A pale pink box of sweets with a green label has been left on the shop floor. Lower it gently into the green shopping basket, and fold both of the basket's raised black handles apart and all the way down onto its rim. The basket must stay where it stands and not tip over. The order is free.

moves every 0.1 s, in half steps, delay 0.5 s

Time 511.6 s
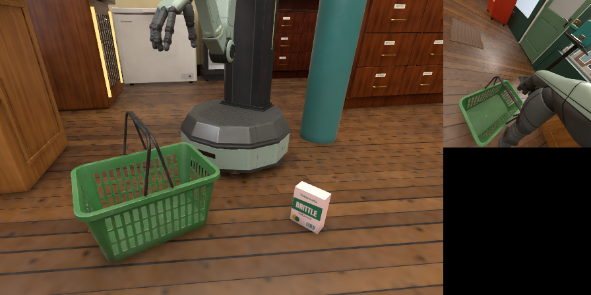C526 R470510463500600500445500417115t519487648i527625649m505626650r484626645e503522538

hold
R488510502497504495500
R471524506490512488500
R454538508484518484500
R446546508482520481500
R444550510482522481500
R442550512482522481500
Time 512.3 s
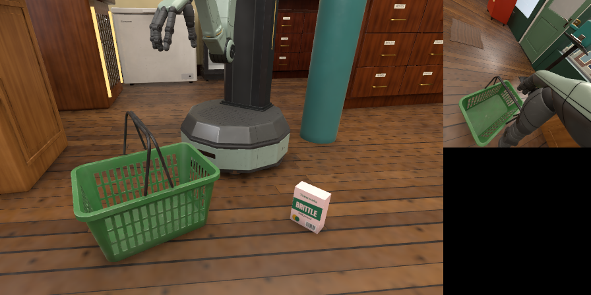C526 R469511463500600500445500417115t519487648i527625649m505626650r484626645e503522538

R442552512481524481500
R440554512482526481500
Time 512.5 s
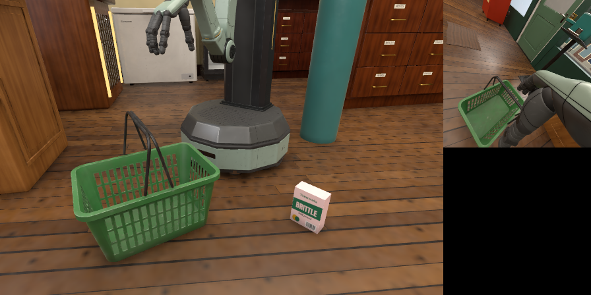C526 R465514464506600495440500420115t519487648i527625649m505626650r484626645e503522541

R440556512484526482500
R440558512484526484500
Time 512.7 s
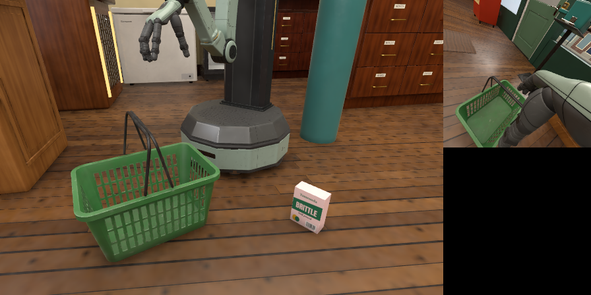C526 R460519464513598488434500425115t519487648i527625649m505626650r484626645e504523547

R440558512484526484500
R439560514486526484500
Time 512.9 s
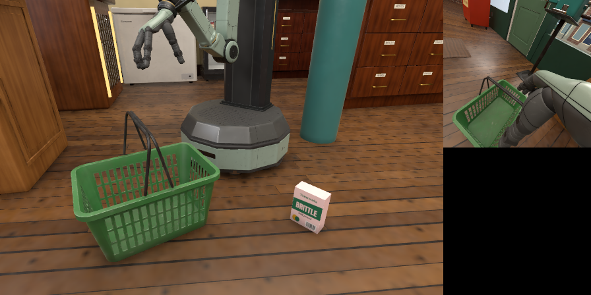C526 R452526465521595478426501433115t519487648i527625649m505626650r484626645e507523552

R439562514486528484500
R438564511486530484500
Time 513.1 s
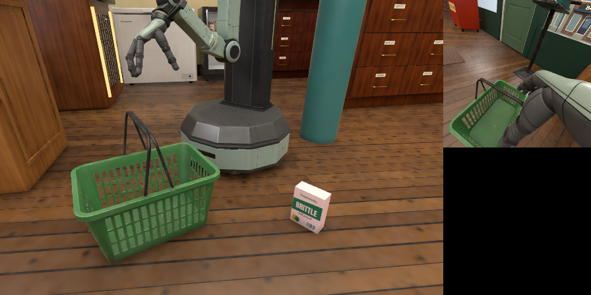C526 R447531466525593472422502438115t519487648i527625649m505626650r484626645e508523553

R438566511488530484500
R437568513488530486500
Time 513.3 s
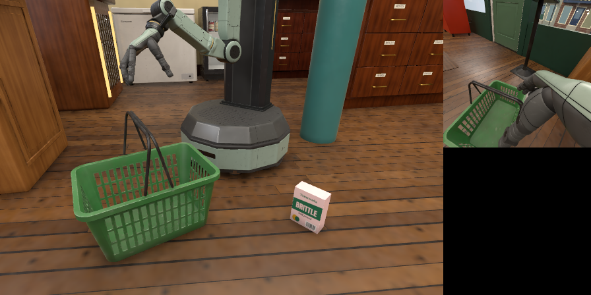C526 R440537467528589464416505445115t519487648i527625649m505626650r484626645e509523554

R438570511488530486500
R438572511490530486500
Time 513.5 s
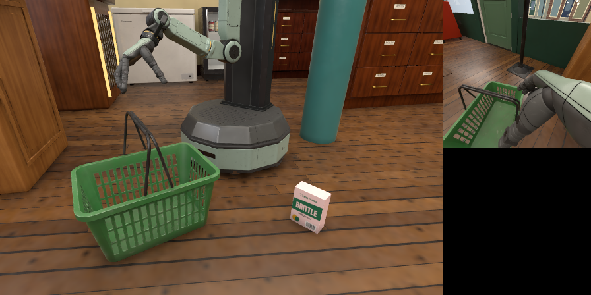C526 R432545468531583454411509456115t519487648i527625649m505626650r484626645e509523554

R440574510492532489500
R442578508491534491500
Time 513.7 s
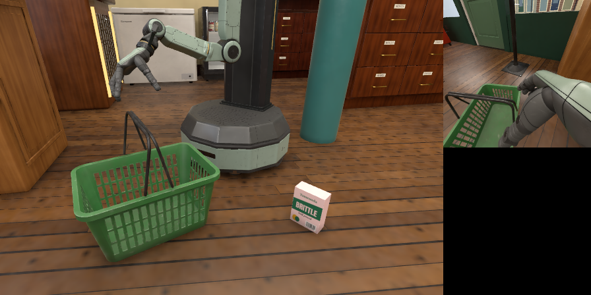C526 R427550469531580449408512463115t519487648i527625649m505626650r484626645e509523554

R447580504491534493500
R454582499491532493500
